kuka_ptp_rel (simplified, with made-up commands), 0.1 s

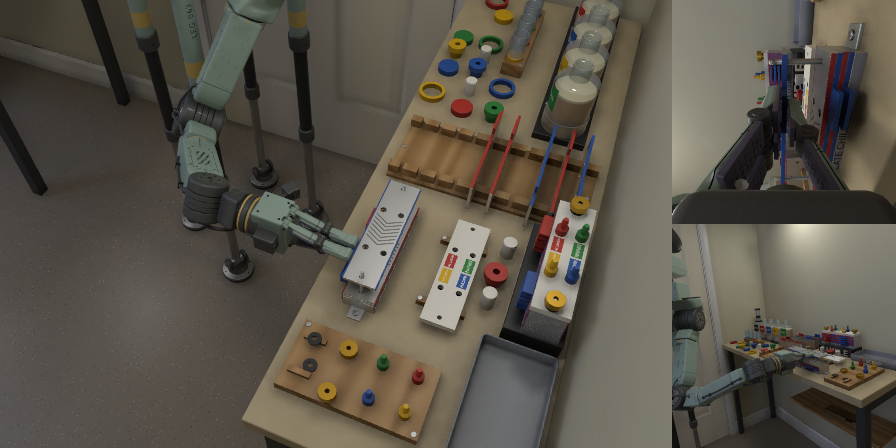R joints 106 33 -69 108 101 -56 35, 720 -252 74, 90 44 -5, -5 -1 -100, 4. Torso joints 593. Base. Camera 1169 -644 889, -48 40 -78, 65 76 -1

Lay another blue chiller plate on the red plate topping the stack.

PTP_REL {A1 0.25, A2 0.37, A3 -0.45, A4 0.31, A5 -1.31, A6 -0.34, A7 0.73}
GRIP(0.1)
